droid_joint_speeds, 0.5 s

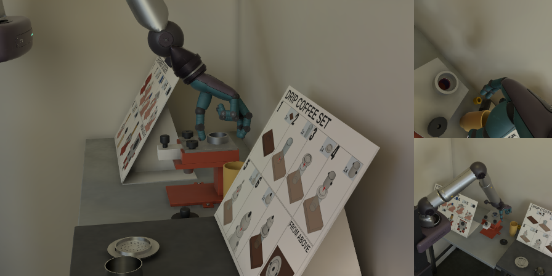R joints 30 59 9 94 -28 -10 -12, 601 -189 136, 3 -21 -98, 99 16 -1, 71, tips 15 3 124, 24 90 125, 7 90 125, -10 40 66, -22 39 59. Torso joints 857. Base. Camera 475 -1520 509, 7 96 -28, 100 -7 -1

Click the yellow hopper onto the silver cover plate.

[0.04, 0.14, 0.00, -0.16, -0.06, -0.01, -0.03, 0.26, 0.000, 0.000, 0.000, 0.000, 0.000, 0.000, 0.000, 0.000, 0.000, 0.000, 0.002, 0.000, 0.000, 0.000, 0.000, 0.000, 0.000, 0.000, 0.000]
